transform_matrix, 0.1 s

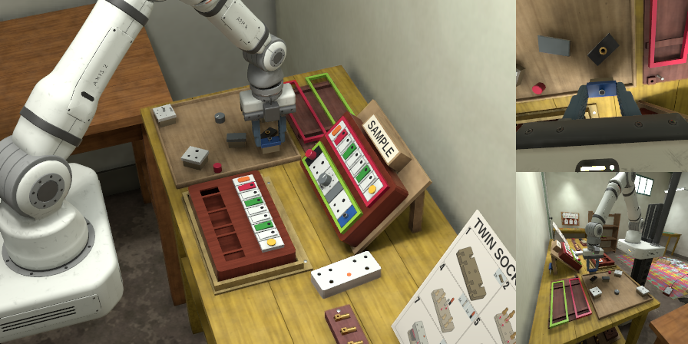R 547 254 62, 0 0 -100, 100 -6 0, 42. Base. Camera 177 -1162 1225, 18 74 -65, 96 -28 -6
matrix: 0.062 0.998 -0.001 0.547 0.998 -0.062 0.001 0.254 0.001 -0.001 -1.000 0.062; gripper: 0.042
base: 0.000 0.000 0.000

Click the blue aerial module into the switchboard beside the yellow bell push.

matrix: 0.062 0.998 -0.001 0.541 0.998 -0.062 0.001 0.243 0.001 -0.001 -1.000 0.101; gripper: 0.032
